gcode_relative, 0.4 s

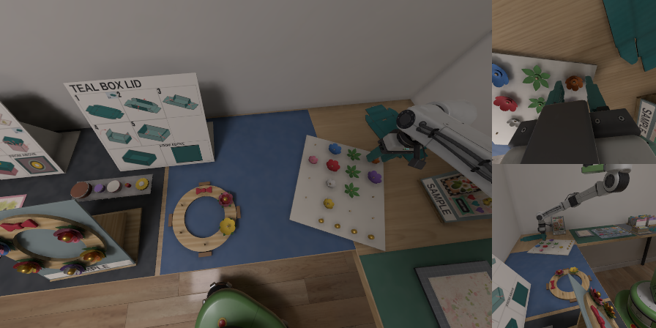R 965 -76 30, 0 0 -100, 48 -88 0, 43. Base. Head 29 66. Camera 495 223 574, 36 20 -91, 48 -88 0

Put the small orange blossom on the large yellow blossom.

G91 G1 X0.1 Y0.1 Z-4.7 A0.0 B0.0 C0.0 S40.1
